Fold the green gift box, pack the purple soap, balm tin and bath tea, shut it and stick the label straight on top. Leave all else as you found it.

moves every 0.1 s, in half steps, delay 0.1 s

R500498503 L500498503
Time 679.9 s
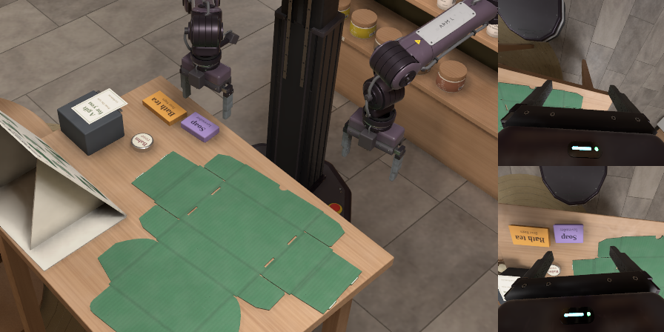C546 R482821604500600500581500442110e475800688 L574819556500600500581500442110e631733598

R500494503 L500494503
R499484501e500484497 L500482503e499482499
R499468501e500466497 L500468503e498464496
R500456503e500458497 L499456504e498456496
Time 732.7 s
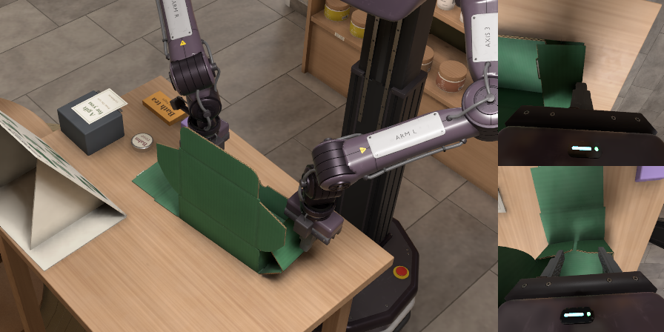C546 R483830557501600501564499577066e460726618 L536829509496600503577505436000e605732509

L460482536
L461490535
L467498532
L481500520
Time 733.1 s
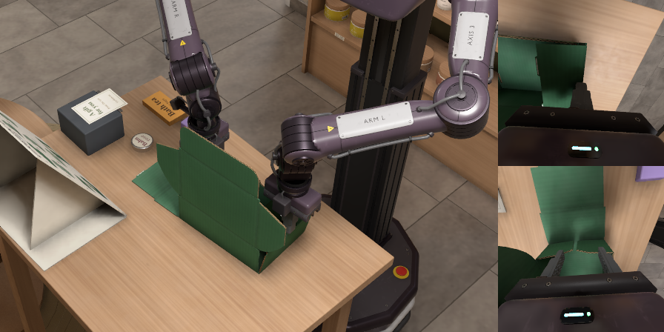C546 R483830557501600500564499577066e460726618 L528826515500600500577500436000e598733510

L495500509
hold
hold
L499500501500500500540
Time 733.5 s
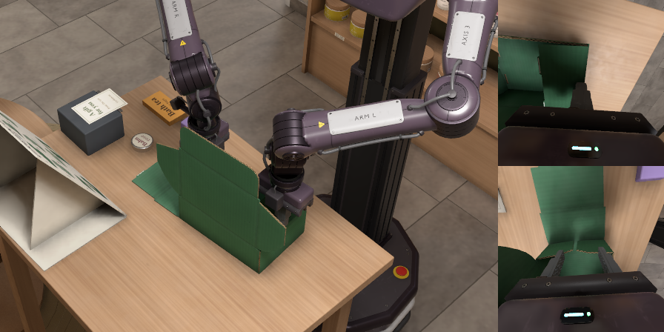C546 R483830557501600501564499577066e460726618 L526826518500600500577500436000e595733511

L499500501500500500540
L499500501500500500540
L499500501500500500540e496494499
L500500500500500500540
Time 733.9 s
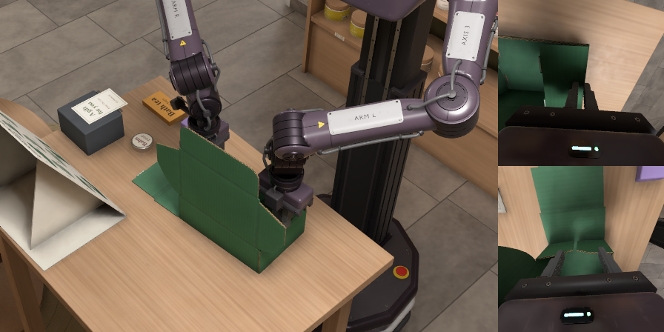C546 R483830557501600501564499577066e460726618 L526826518500600500577500436017e595734511

L500500500500500500528
hold
hold
L500502500496500502500
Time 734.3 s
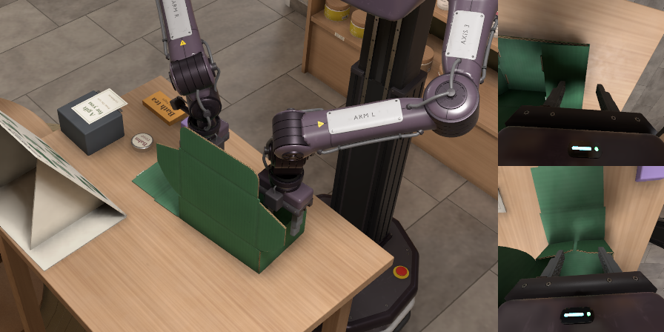C546 R483830557501600500564499577066e460726618 L525826518500600500577500436060e595733511

L498518496488500510500
L496536493478500518500
L496546490474500522500
L494548489472500523500
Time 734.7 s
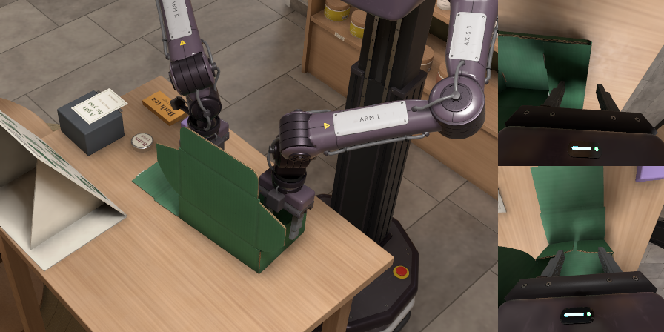C546 R483830557501600500564499577066e460726618 L524831517491599489577500436060e600736511

L497550489471500525500
L498548490472500523500e520512505
L501530493482500513500
hold
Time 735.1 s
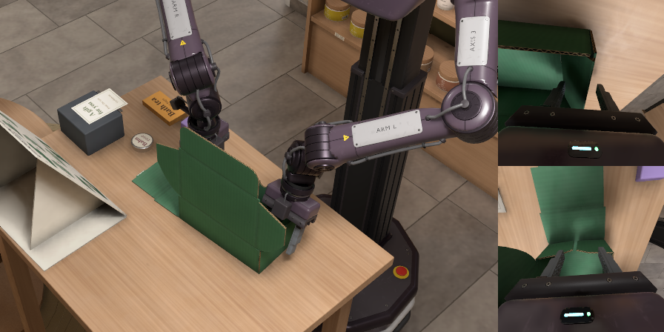C546 R483830557501600500564499576066e460726618 L524841515476593472577500436060e605738512

hold
L501502499499500501460
L501502499499500501460
L501500499499500499460
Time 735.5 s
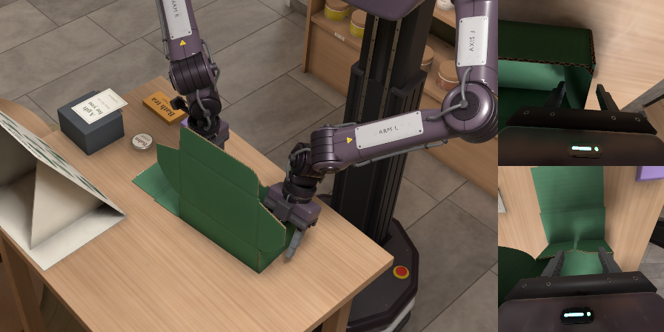C546 R483830557501600500564499576066e461726618 L524842515473591469576501436060e606738512

hold
hold
L506500497499498499460
L507500493499498499500
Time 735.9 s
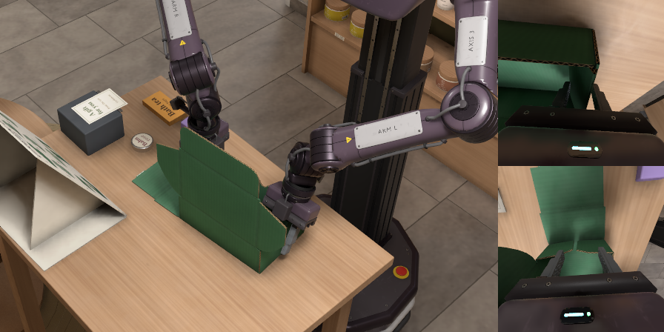C546 R483830557501600500564499576066e461726618 L523842515473591469576501435034e605738512

hold
hold
hold
L500500500
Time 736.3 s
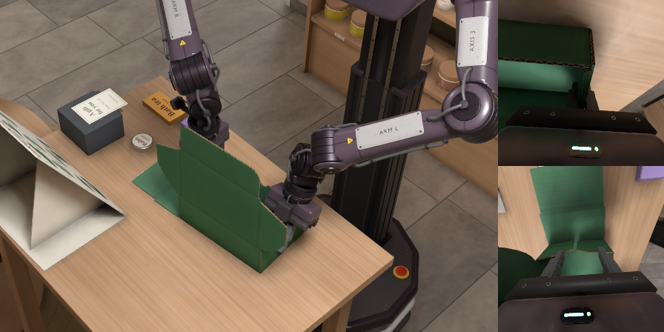C546 R483830557501600500565499576066e460726618 L524842514474591469577500436010e606738512

R504520510 L499510501
L499520501
L500526503
L502530504
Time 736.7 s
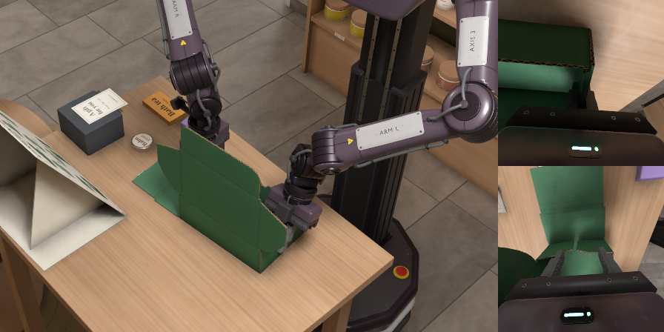C546 R483830557500600500565500576066e461726618 L524843514474591468577500436010e605739512

L503530506
L504530507
L506530508
L506534508
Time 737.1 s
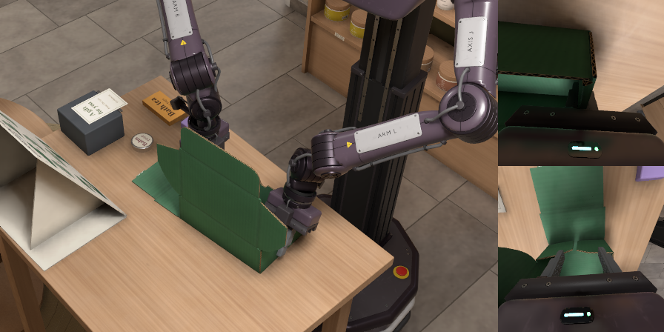C546 R484830557501600500564499576066e461726618 L524845514474591468577500436009e605740513

L506534508
L506534508
hold
hold
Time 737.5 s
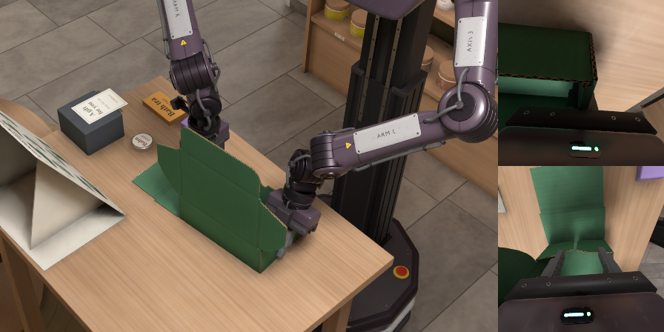C546 R484830557501600500565499576066e461726618 L524846514475591469577500437009e604741514

hold
hold
hold
L504532507
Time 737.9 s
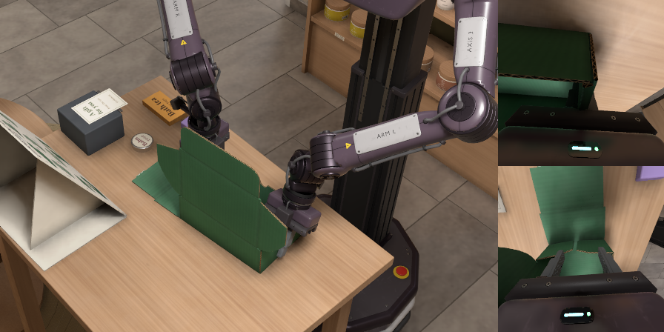C546 R484830557501600500565499576066e461727618 L524846514475592469577500437009e604741514

L504534507
hold
L506536508
hold
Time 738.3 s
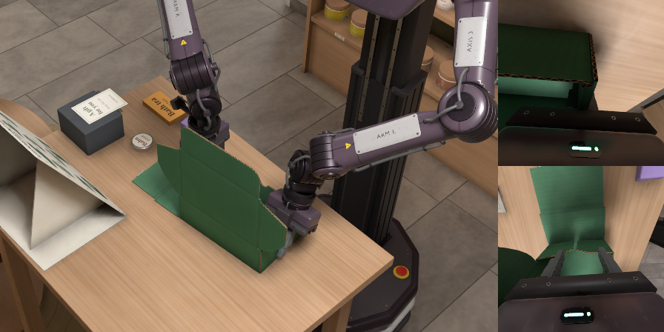C546 R484830557501600500565499576066e461727618 L524847514475592469577500437009e604741514

hold
hold
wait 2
R492486517500516500494
R479456525500534500500e477478533
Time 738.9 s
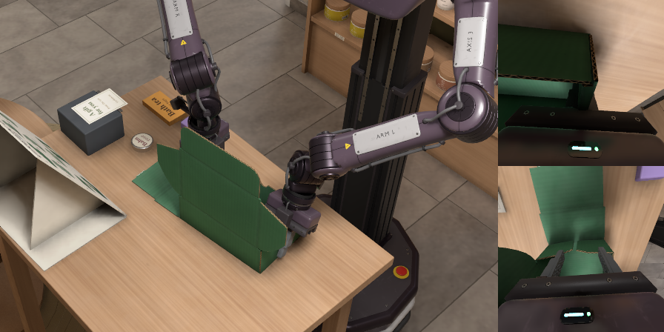C546 R484830557501600500565499576066e461727618 L524847514475592470577500437009e604741514

R465458522497554500500
R458482526500568497500
R456498532501572496500
R454500528501574496500
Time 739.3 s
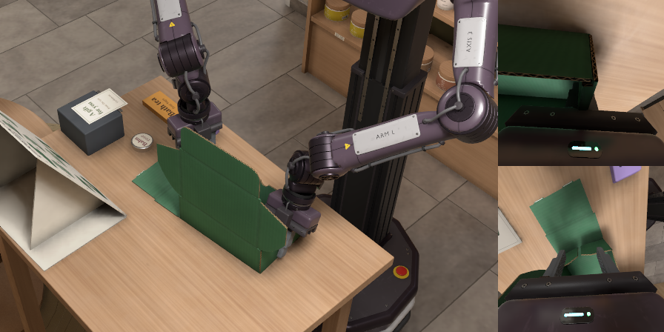C546 R477824563502600500589498546060e456724627 L524847514476592470577500437009e604741514

R455504529501574496500
R453506529500572497500
R453508529500572497500e494500541
R455510529501572496500e497500535
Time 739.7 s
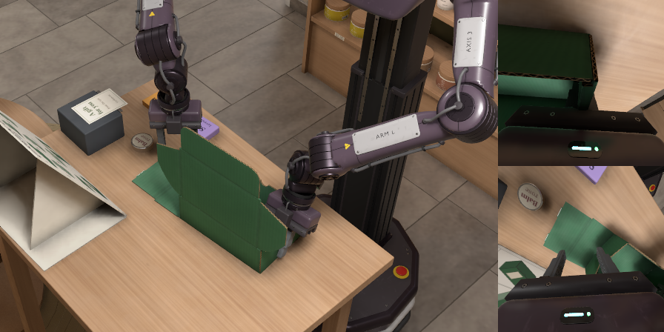C546 R467824570504600498600495492060e455725638 L524847514476592470577500436009e604741514

R460512525500566497500e498502531
R464514521500558497500
R475510515500540497500
R487504507500522500500
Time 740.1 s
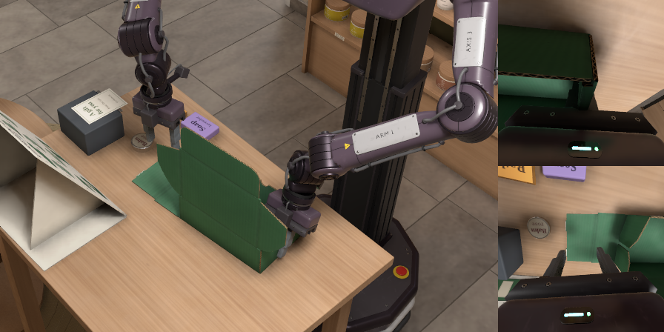C546 R458827576506600496583493444060e454726645 L524847514476592470577500436009e604741514

R496502502500510500500
hold
hold
hold
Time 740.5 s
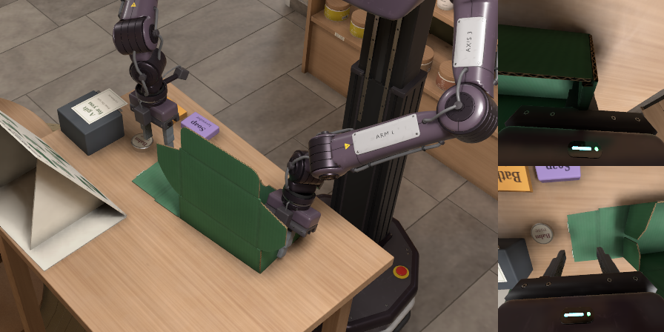C546 R456827577506600495576492436060e454726647 L524847514476592470577500436009e604741514

hold
hold
R500502497
R498502496
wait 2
R501506499
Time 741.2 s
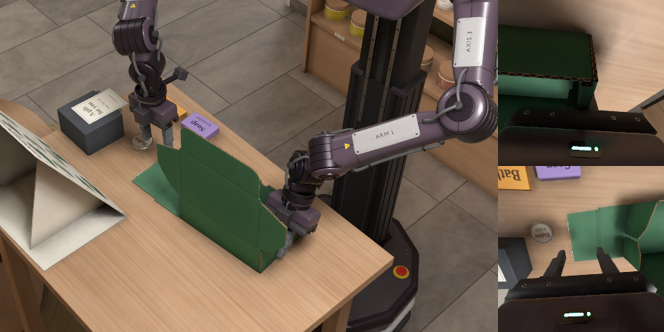C546 R455827577506600495576492436060e454726646 L524847514476592470577500436009e604741514

R501536499
R501568499500498500500
R501582499
R500578497500498500500
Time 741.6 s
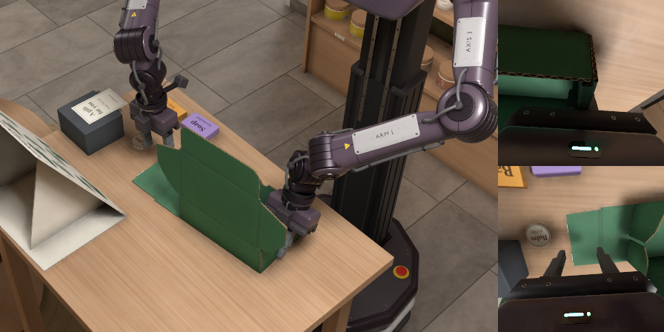C546 R455835577506600495577492436060e456730644 L524847514476592470577499436009e604741514

R501556499
R503532500
R507514496
R512506490
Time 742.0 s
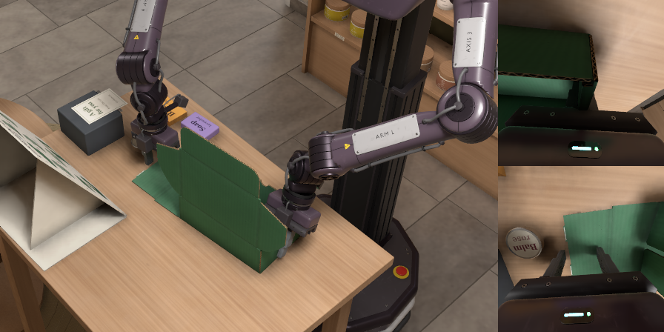C546 R455848576506600495577492437060e459736640 L524847514476592470577500436009e604741514

R518506487
R521504484
R518494487
R512484490
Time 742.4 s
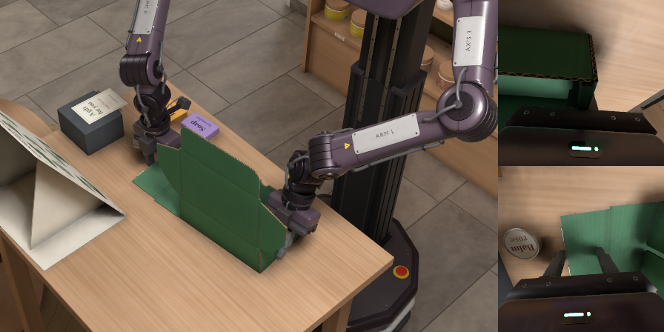C546 R457848575504600496577494437061e460736638 L524847514476592470577499436009e604741514

R512468490e490482504
R515460487
R522456482
R528458477
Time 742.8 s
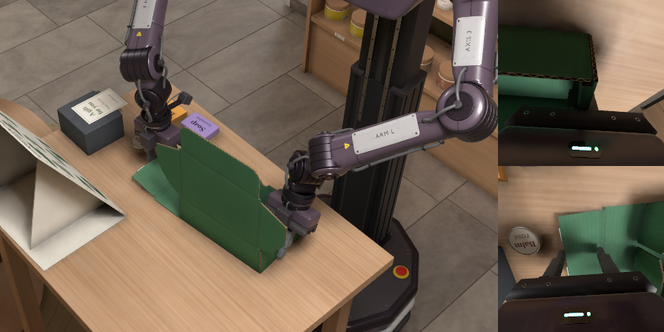C546 R457843575505600496577494437061e458733639 L524847514476592470577499436009e604741514

R529464475
R533468474
R536474471
R529476475
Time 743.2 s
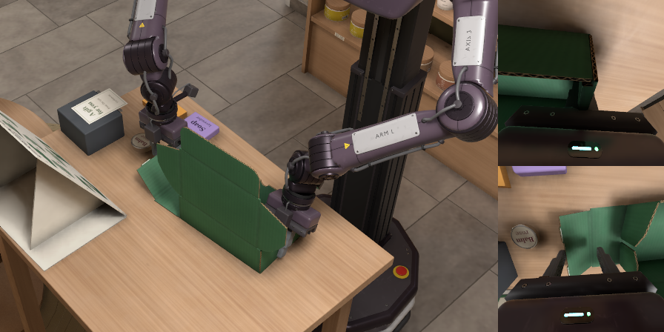C546 R462834571505600496577494437061e457731639 L524847514476592470577499436009e604741514

R496466502
R465458528
R468470525
R490490510500500500500
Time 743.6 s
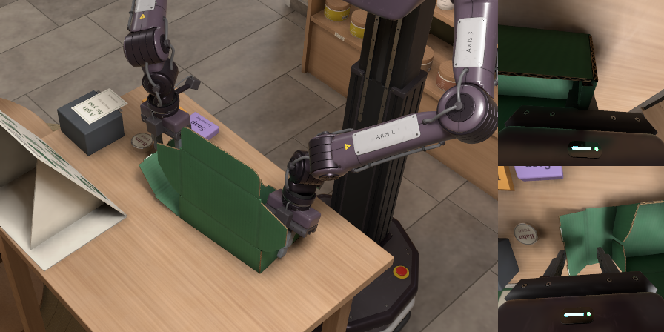C546 R460826572505600495577493437060e455728643 L524847514476592470577500436009e604741514

hold
hold
R493502504501500501460
R482502513503500503460
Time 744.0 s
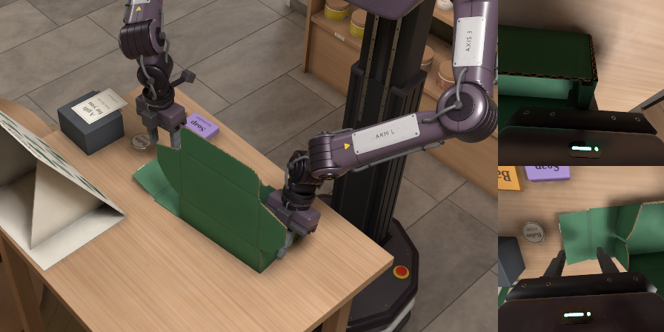C546 R460826573505600495577493437060e455727643 L524847514476592470577500436009e604741514

R478504518503500503460
R479504516503500503500
R479504516
R479502516503500503460
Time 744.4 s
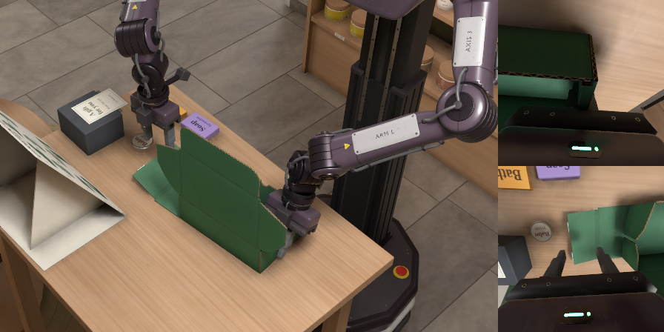C546 R456827576504600497577495437053e455727645 L524847514476592470577500436009e604741514

R482502516503500503461
R481502515502500504500
R481504515502500504500
R482510516503500503500e497494500
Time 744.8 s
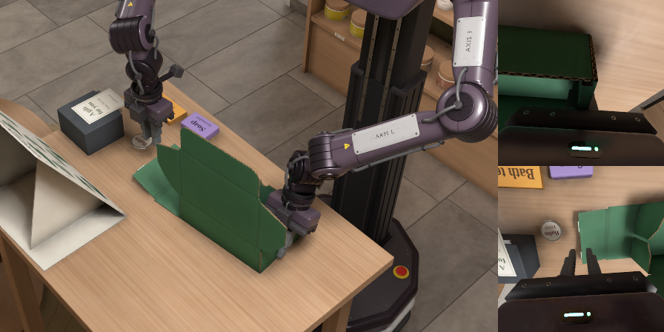C546 R450827580501600499577498437006e454726648 L524847514476592470577500436009e604741514

R489540509
R497572500
R501588499
R501582499
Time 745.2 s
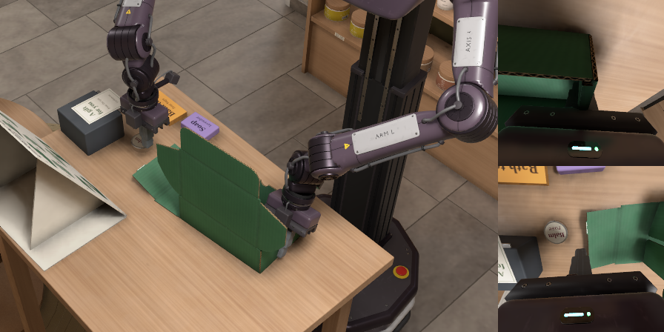C546 R448836582500600500577500437000e455729645 L524847514476592470577499436009e604741514

R508548494
R514510488
R512482490
R511468491499500499500
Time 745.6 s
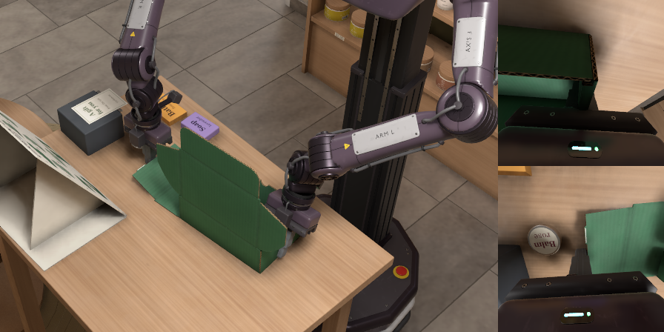C546 R450847581500600500577500437000e458734641 L524847514476592470577500436009e604741514

R514462488494500492500
R517462485488500486500
R519466483485500483500
R524472478485500481500e493486516
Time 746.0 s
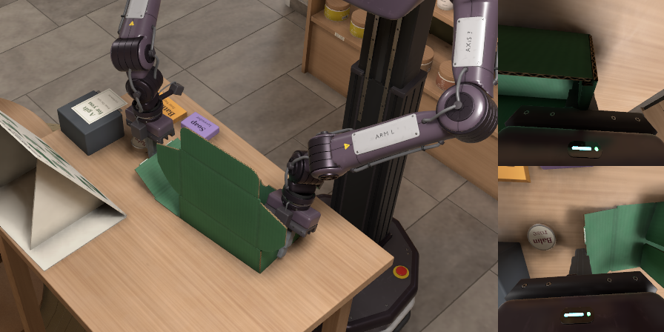C546 R453839579506600495577492437000e456731645 L524847515476592470577500436009e604741514

R529476475484500479500
R530480474483500481500
R537492469483500481500
R539508468485500481500
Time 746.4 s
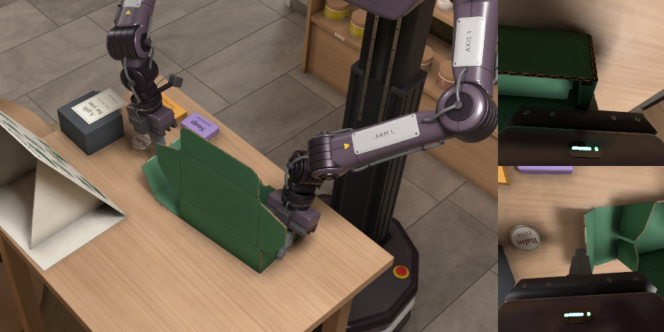C546 R458834574520596483575474439000e456730649 L524847515476592470577500436009e604741514

R528532477491500486500
R512552490
R506558497
R506554497
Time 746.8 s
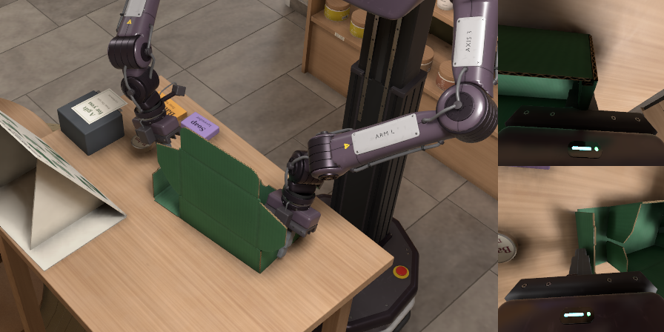C546 R463841570530592476571462441000e459736645 L524847515476592470577500436009e604741514

R507528496
R508500494
R514480491503500506500
R517464488507498510500
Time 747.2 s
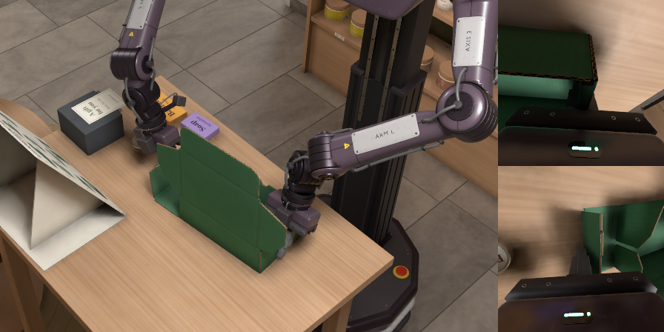C546 R463846570529593476571462441000e460737644 L524847515476592470577499436009e604741514

R521458484512498514500
R525458482516500518500
R529458478519500521500e495484459
R533460474520498522500
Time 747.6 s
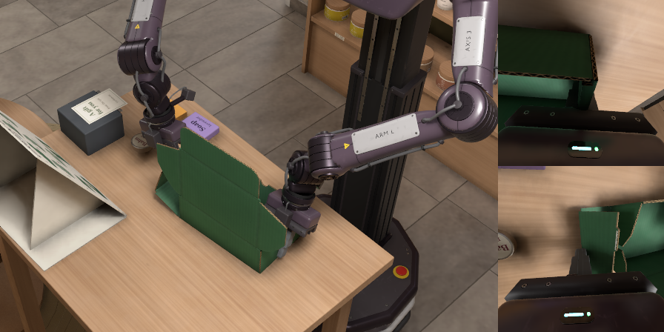C546 R466837567518597484575476438000e458734643 L524847515476592470577499436009e604741514

R539462471519498524500
R542468468516500521500
R542478468510500512500
R543484466
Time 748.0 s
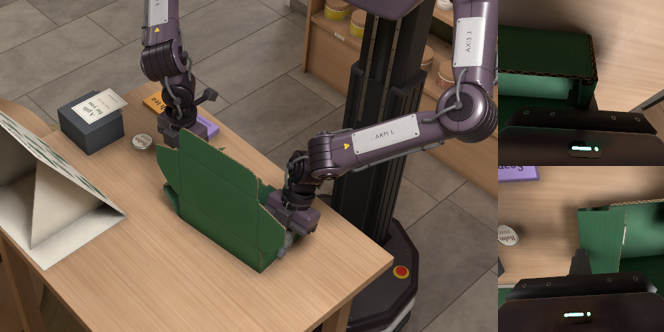C546 R474828560501600499577499436000e460732627 L524847515476592470577500436009e604741514

R542492468
R538500472
R522502485
R508502497
